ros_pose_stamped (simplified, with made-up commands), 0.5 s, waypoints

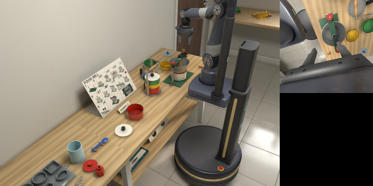R 337 -103 358, 0 0 -100, 100 0 0, 70. Base. Camera -469 1530 1182, 50 -64 -59, -81 -58 -5
pose: {position: {x: 0.3368, y: -0.1034, z: 0.3583}, orientation: {x: -0.709, y: -0.705, z: 0.000, w: 0.000}}
gripper: {position: 0.0698}
base: {forward: 0.0000, left: 0.0000, turn_left: 0.000}

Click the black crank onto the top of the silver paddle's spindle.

finished: true
